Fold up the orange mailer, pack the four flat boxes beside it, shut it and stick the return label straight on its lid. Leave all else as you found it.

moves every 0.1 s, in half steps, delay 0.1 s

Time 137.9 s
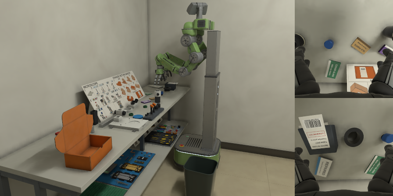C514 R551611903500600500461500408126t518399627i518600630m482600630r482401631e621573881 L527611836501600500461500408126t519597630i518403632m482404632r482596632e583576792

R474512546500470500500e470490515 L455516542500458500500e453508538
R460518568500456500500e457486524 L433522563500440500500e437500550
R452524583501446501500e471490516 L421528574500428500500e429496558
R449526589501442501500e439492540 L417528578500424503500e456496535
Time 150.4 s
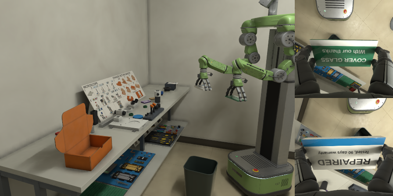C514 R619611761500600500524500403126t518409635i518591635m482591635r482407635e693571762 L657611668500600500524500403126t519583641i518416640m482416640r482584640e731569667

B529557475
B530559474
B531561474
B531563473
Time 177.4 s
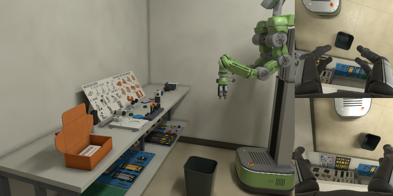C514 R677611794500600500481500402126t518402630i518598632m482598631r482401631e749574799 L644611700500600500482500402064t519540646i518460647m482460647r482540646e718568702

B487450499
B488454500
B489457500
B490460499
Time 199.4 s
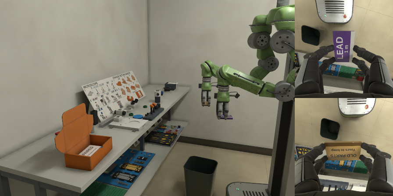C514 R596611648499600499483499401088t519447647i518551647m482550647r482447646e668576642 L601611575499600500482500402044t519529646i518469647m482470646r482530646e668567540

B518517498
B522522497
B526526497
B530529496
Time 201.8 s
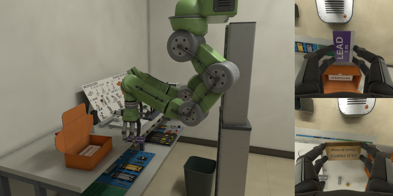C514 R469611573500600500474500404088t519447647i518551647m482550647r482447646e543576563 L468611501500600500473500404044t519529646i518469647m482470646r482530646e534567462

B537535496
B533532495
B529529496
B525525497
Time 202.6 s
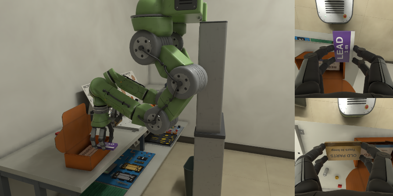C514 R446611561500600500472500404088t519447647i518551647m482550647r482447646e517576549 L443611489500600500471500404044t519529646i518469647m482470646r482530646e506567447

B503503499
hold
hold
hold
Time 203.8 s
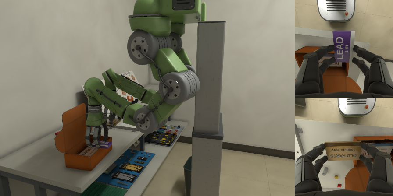C514 R445611561500600500472500404088t519447647i518551647m482550647r482447646e516576548 L433613501500600500471500404043t519529646i518470646m482470646r482530646e494569454

L445512576
L442510579
L442510579
L445510576
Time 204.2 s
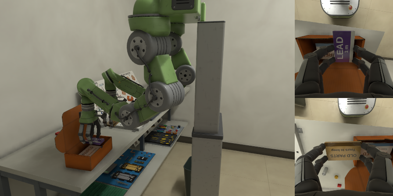C514 R445611561500600500472500404088t519447647i518551647m482550647r482447646e516576548 L423616516500600499471499404043t519529646i518470646m482470646r482530646e480569467

L458508558
L470504539
L484502521501498501500
L493500510
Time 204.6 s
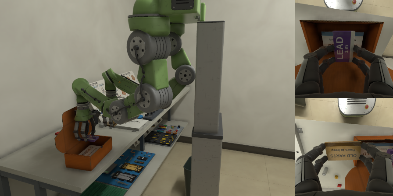C514 R445611562500600500472500404088t519447647i518551647m482550647r482447646e516576548 L415617526500600499472499404043t519529646i518470646m482470646r482530646e472567475

R503498497 L498500504
L500500500
hold
hold
hold
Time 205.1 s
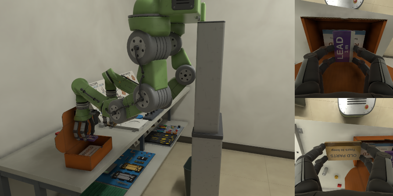C514 R445611561500600500472500404088t519447647i518551647m482550647r482447646e516576548 L415618527500600500472500404043t519529646i518470646m482471646r482530646e471568476

hold
hold
L503498497
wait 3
L501530499
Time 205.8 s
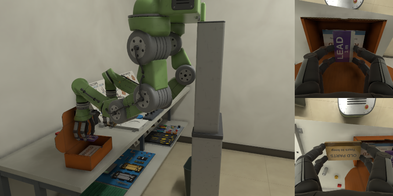C514 R445611561500600500472500404088t519447647i518551647m482550647r482447646e516576548 L415618526500600500472500404043t519529646i518470646m482470646r482530646e472568475

L503562500
L503578500
L503574500
L501558499
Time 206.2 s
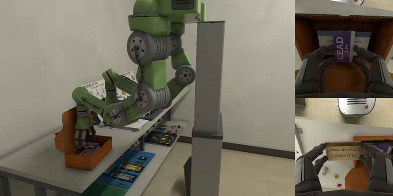C514 R445611561500600500472500404088t519447647i518551647m482550647r482447646e516576548 L415632527500600499472499404043t519529646i518470646m482470646r482530646e472573475

L501538499t500489497i500515496m500514497r500485496
L501518499t500496499i500505499m500505499r500495499
L503506497t500501500i500499500m500499500r500501500
L503504497t500501500r500501500
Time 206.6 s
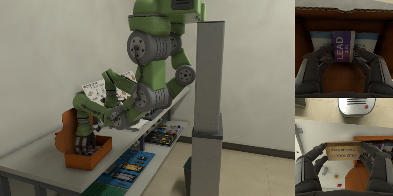C514 R445611561500600500472500404088t519447647i518551647m482550647r482447646e516576548 L415637527500600500472500404046t519531646i518469646m482470646r482532646e472574475

Lt500501500i500498500m500498500r500501500
Lt500502500i500497500m500497500r500501500
Lt500505500i500494500m500494500r500504500
Lt500506500i500493501m500493501r500506501
Lt500506500i500493501m500493501r500506501
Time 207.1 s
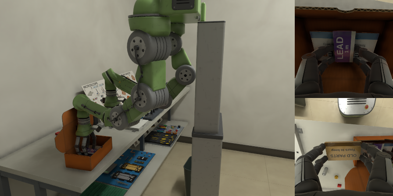C514 R445611561500600500472500404088t519447647i518551647m482550647r482447646e516576548 L415637527500600500472500404054t519536646i518466646m482466646r482535646e472574475

Lt500503500i500494501m500493501r500506501
Lt499500500
Lt500499500i500496500r500505500
hold
Lt500499500
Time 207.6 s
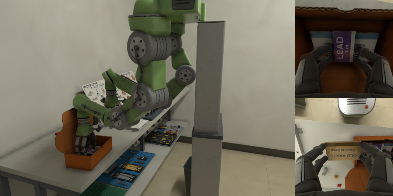C514 R445611561500600500472500404088t519447647i518551647m482550647r482447646e516576548 L415637527500600500471500404061t519538646i518461646m482462647r482540646e472574475

hold
L504500496i500499501m500498500r500501501
L510476496
R500498497 L516448493i500501501r500499501
R495500489 L520420492500502500500i500503500m500502500r500497500
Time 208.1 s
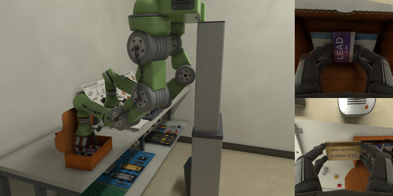C514 R445611561500600500472500404088t519447647i518551647m482550647r482447646e516576548 L416632526500600500472500404062t518537646i518460647m482460647r482541647e474573474

R487502477 L522412482r500496499
R477504464 L510420455
R468506454 L498438425e515472467
R457508442 L485460402499498499500m500501500
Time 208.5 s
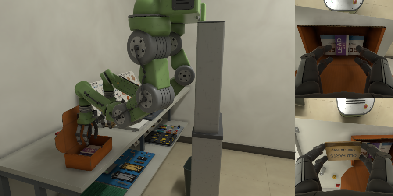C514 R441612556500600500472500404088t519447647i518551647m482550647r482447646e512577548 L419617520499600500471500404059t518537646i518462647m482462647r482537646e477569469

R450510432 L478478389
R445512423 L476488383
R443510422 L475488386
R445510420 L478488392
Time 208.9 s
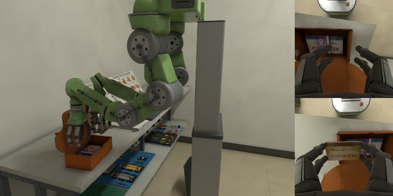C514 R430615542500600500472500404088t519447647i518551647m482550647r482447646e501578545 L414613497500600501472501404059t518537646i518462647m482462647r482537646e481567460

R447510426 L482490405
R459508442 L489492442
R474504464499502501500 L496496479
R487502480
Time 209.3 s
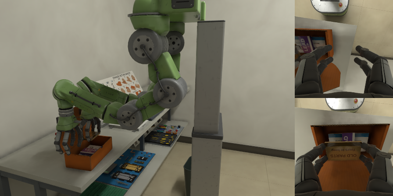C514 R420617527501600500472501404088t519447647i518551647m482550647r482447646e492577540 L410611481500600501472501404059t518537646i518462647m482463647r482537646e482566457

R493500490
R499498496
hold
hold
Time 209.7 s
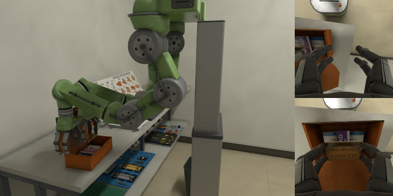C514 R418617525500600500471500404088t519447647i518551647m482550647r482447646e490577540 L411611481500600500472500404059t518537646i518462647m482463647r482537646e482566457

hold
R503528503
R503556503
R503566503
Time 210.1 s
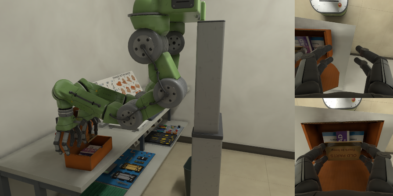C514 R418623526501600500471500404088t519447647i518551647m482550647r482447646e492579540 L411611481500600500472500404059t518537646i518462647m482463647r482537646e482566457

R501560501
R501548501
R501532499t500508501i500485500m500484500r500519500
R503516500501498501500t500503500i500495500m500495500r500506500
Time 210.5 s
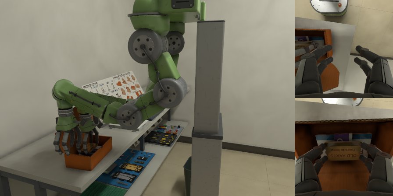C514 R418633526500600500471500404088t519446647i518551647m482551647r482447646e493581540 L410611481500600500472500404059t518537646i518462647m482463647r482537646e482566457

Rt500499500i500501500m500501500r500499500
Rt500499500i500501500m500501500r500499500
Rt500498500i500501500m500501500r500499500
Rt500498500i500502500m500502500r500498500
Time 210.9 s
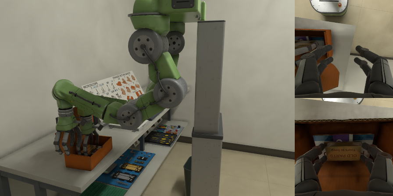C514 R418634526500600500472500404094t519444647i518553647m482553647r482444646e493581540 L410611481500600500472500404059t518537646i518462647m482463647r482537646e482566457

Rt500495499i500506500m500506500r500495500
Ri500507500m500507500
Rt500498500i500504500m500505500r500498501
Rm500502500
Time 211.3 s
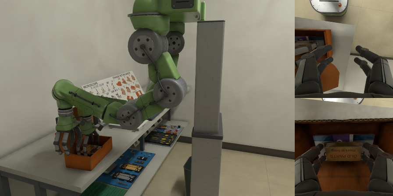C514 R418634526500600500472500404103t519441647i518559647m482560647r482440647e494581540 L411611481500600500472500404059t518537646i518462647m482463647r482537646e482566457

Rt500501500
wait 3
R501470501 L518502511500522500500t500495500i500506499m500506500r500495500
R503438503t500502500i500498500m500498500r500502500 L533504521500546500500t500489500i500512500m500511500r500489500
R510416510500498500500t500508500i500492500m500492500r500507500 L544506527500558500500t500488500i500512500m500512500r500488500
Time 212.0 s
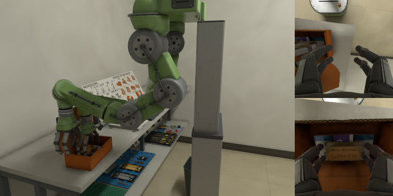C514 R418628526500600500472500404102t519441647i518559647m482559647r482441647e493580540 L414612483500600500457500410049t518532647i518467647m482467647r482533646e484566457

R520414525500494500500t500511500i500488500m500489500r500511500 L544506527501556499500t500499500i500502500m500502500r500499500
R539436554500480500500t500510500i500488500m500488500r500511500 L529504517500536500500t500495499i500508498m500508498r500493499
R557462581500466500500t500506500i500488500m500488500r500511500 L511500506500514500500t500498500i500503500m500503500r500498500
R569482597500462497500t500504500i500488500m500488500r500511500 Lt500495500i500504500m500504500r500496500
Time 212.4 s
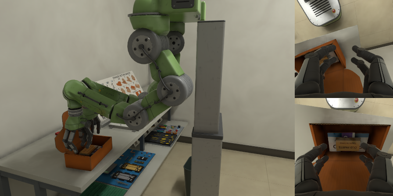C514 R426615536499600500485500401077t519453647i518546647m482546647r482453647e499578544 L419613487500600500434500425033t518525646i518476646m482476646r482525646e488566456

R570490599500462497500t500504500i500488500m500488500r500511500 Lt500498500i500503500m500503500r500497500
R563494591501464499500t500506500i500488500m500488500r500512500 Lt500492498i500512497m500512497r500488497
R555494577501470499500t500508500i500488500m500488500r500512500 Lt500499500i500502500m500502500r500499500
R537496548501480499500t500510500i500488500m500488500r500512500 L501500499t500501501i500498501m500498501
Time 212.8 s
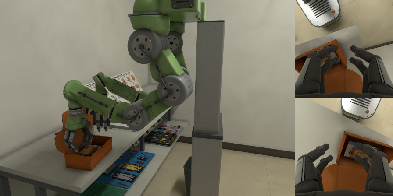C514 R439613555499600499510499401056t519459647i518531647m482532647r482466647e511577548 L419613487500600500434500425021t518520645i518483645m482483645r482518645e488566456

R516498520t500512500i500495500m500495500r500511500
R505500506t500512500i500495500m500494500r500506500 Lr500502501
Rt500505500i500498500m500498500
Rt500503499i500491498m500490498r500508498 Li500499500
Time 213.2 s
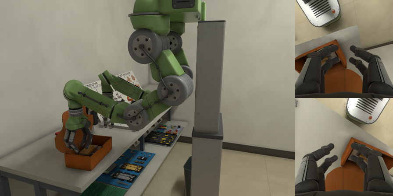C514 R441613558500600499514499401037t519472647i518525647m482525647r482476647e513577548 L419613487501600500434500425029t518523647i518478647m482478647r482523646e488566456

Rt500503500i500499500m500499500r500501500
Rt500503499i500497499m500497499r500504499
Rt500508498i500491497m500492497r500509497
R496490504499486501500t499500500i500501500m500501500r500499500 L494490500503514500500
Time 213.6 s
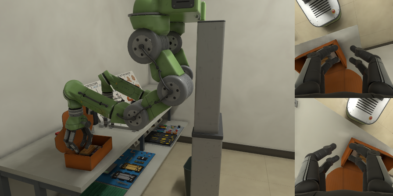C514 R441613558500600500514500401029t519475646i518520646m482521646r482480646e513576548 L419613487500600500434500425030t518523647i518477647m482478647r482523647e488566456

R483472514496462504500t500503500i500497499m500497499r500503499 L482472498507536502500
R475458520494446505500t500499501i500507502m500506502r500493502 L470458495508552503500
R474454522493440507500 L468456495508558503500
R474452522493440507500 L468456495510560502500
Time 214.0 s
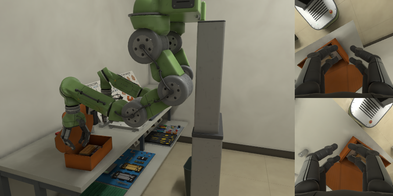C514 R437607561498600496542497409026t518478646i518520646m482520646r482480646e508571550 L415607486500600505416503446030t518523647i518477647m482478647r482523647e484561457

R474452522494440508500 L469454496510560502500
R471456522494440508500 L468456498510560502500
R467460520493440507500m500501500e481478509 L466462499510560505500e459474506
R453470520491440508500 L453470508511558503500e447478508
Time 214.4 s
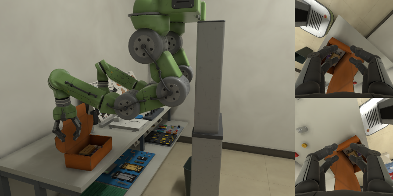C514 R430596566496599488580496440029t518477646i518523646m482522646r482477647e501562553 L407597486503599512400504493030t518523647i518477647m482478647r482523647e476555458

R430480519490440510500 L430480522514556503500
R428502508493450510500 L430500533514546503500
R445530491496468507500 L456528538510530505500
R470542479497484506500t500504500i500495500m500495500r500505500 L485540536504514504500t500494500i500505500m500505500r500495500
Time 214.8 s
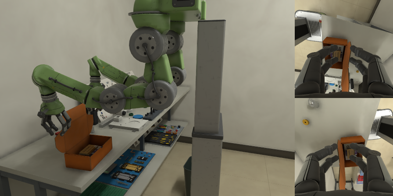C514 R417596568496598481595498470029t518477646i518523646m482523646r482477647e489559558 L394596492507598519403502524030t518523647i518477647m482478647r482523647e463552461

R491540478 L503540524503504503500
R502528482t500504500m500495500r500505500 L509528513t500494500i500505500m500505500r500495500
R505514490t500504500i500495500m500495500r500505500 L507514504t500494500i500505500m500505500r500495500
Rt500504500i500495500m500495500r500505500 Lt500495500i500505500m500505500r500495500
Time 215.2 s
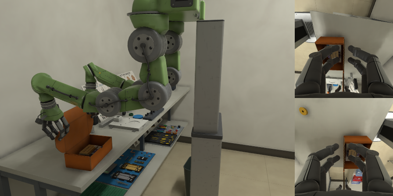C514 R414603564495598480597499474021t518482646i518518646m482518646r482482647e489564557 L394603496506598520404501528018t518516647i518482647m482482647r482518647e463556462

R500500500500500500500t500504500i500495500m500495500r500505500 Lt500494500i500505500m500505500r500495500
R500500500t500504500i500495500m500495500r500505500 L500500500t500494500i500505500m500505500r500495500
Rt500504500i500495500m500495500r500505500 Lt500495500i500505500m500505500r500495500
R506498497500512500500t500504500i500495500m500495500r500505500 L507498499500488500500t500494500i500505500m500506500r500495500
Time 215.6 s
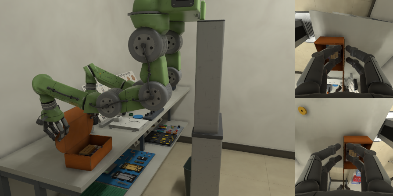C514 R414604564495598480597499475008t518487646i518512647m482512647r482488647e489564557 L394604497506598520404500528004t518508647i518488647m482489647r482512647e463556462

R514498495500536500500t500504501i500495500m500495500r500505500 L516498496500466500500i500505500m500506500r500495500
R522498491500552503500t500504501i500495500m500495500r500505500 L524498497500450503500t500499500i500506500m500503500r500495500
R524498488501556504500t501500500i500497500m500497500r500503500 L526498498500444503500t500494497i500506497m500507497r500494498
R523500487501558504500t500509495i500488494m500486493r500513493 L525500501503442503500t500484491i500518490m500521489r500483490
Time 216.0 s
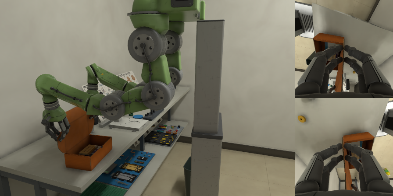C514 R416603563489598482586501449001t518490648i518507647m482509648r482492647e495569555 L397604496500598521400499502000t518508648i518492647m482491648r482507647e470560460

R522500485500558506500t500518489i500477485m500474484r500524485 L525500504504444504500t500474485i500528482m500532480r500472482
R520502484500558506500t500525485i500470479m500466477r500532478 L527500505504444504500t500473484i500531480m500535477r500470480
R519502482498558507500i500472481 L527500505505444506500
R519502479498558510500t500523487r500530480 L528502507507444507500
